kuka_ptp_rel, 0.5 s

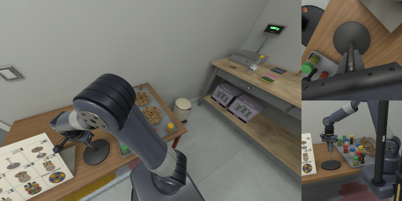R joints -47 34 87 0 59 -98, 372 331 132, 0 0 -100, 57 82 0, 15. Torso joints 501. Base. Camera 13 118 708, 63 -32 -71, -45 -89 0

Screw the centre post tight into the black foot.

PTP_REL {A1 -0.03, A2 0.11, A3 -0.16, A4 -0.05, A5 0.18, A6 59.41}
GRIP(7.3)
